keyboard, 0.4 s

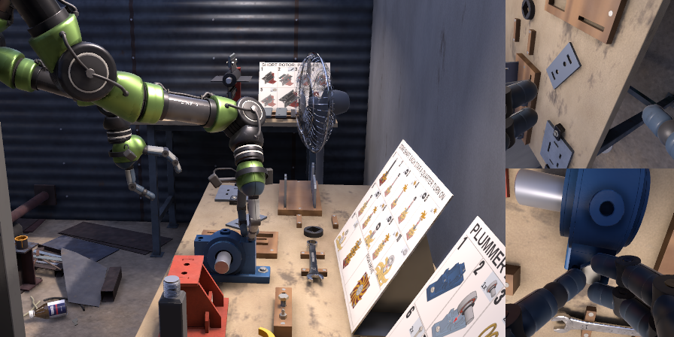R -4 440 1108, 0 100 3, -21 -2 98, 2, tips 0 -12 145, 12 10 147, -12 5 144. L -227 411 1376, 71 70 9, -69 71 -15, 80, tips 0 50 145, 12 -48 146, -12 -48 146. Base. Camera 1350, 0 27 96, 100 0 0

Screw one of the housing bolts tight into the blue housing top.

R> a2 w1 e51 z6 middle 0 5 2
